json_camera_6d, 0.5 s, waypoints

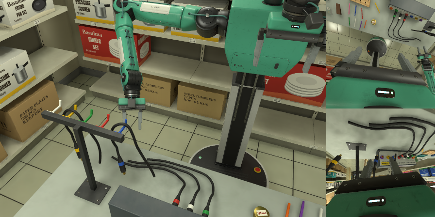R -129 78 1074, 2 99 -11, 100 -2 5, 51. L 300 -114 651, 0 78 63, -96 -17 21, 110. Camera 921, 1 -78 -63
{"right": {"position": [-0.129, 0.078, 1.074], "rotation": [-0.049, 0.109, 0.993, 0.998, -0.019, 0.051], "gripper": 0.051}, "left": {"position": [0.300, -0.114, 0.651], "rotation": [-0.274, 0.602, -0.750, -0.962, -0.174, 0.211], "gripper": 0.110}}

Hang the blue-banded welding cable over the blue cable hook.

{"right": {"position": [-0.128, 0.075, 1.075], "rotation": [-0.047, 0.098, 0.994, 0.998, -0.026, 0.050], "gripper": 0.051}, "left": {"position": [0.299, -0.113, 0.651], "rotation": [-0.274, 0.602, -0.750, -0.962, -0.174, 0.212], "gripper": 0.110}}
